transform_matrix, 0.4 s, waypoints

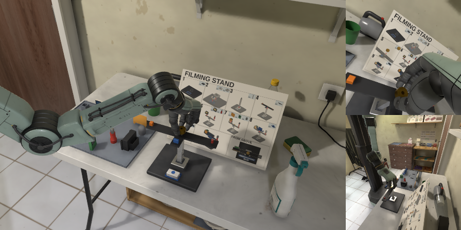R 597 -427 204, 0 1 -100, 99 -14 0, 20, tips 20 34 148, 31 71 150, 8 74 150, -13 49 72. Camera -86 -783 862, 68 39 -62, 51 -86 2
matrix: 0.139 0.990 -0.004 0.597 0.990 -0.139 0.008 -0.427 0.008 -0.005 -1.000 0.204; gripper: 0.020; thumb: 0.020 0.034 0.148; index: 0.031 0.071 0.150; middle: 0.008 0.074 0.150; ring: -0.013 0.049 0.072

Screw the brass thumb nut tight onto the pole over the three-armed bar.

matrix: 0.663 0.749 -0.007 0.597 0.749 -0.663 0.004 -0.427 -0.002 -0.008 -1.000 0.203; gripper: 0.005; thumb: 0.021 0.046 0.145; index: 0.030 0.064 0.148; middle: 0.008 0.066 0.147; ring: -0.013 0.050 0.069
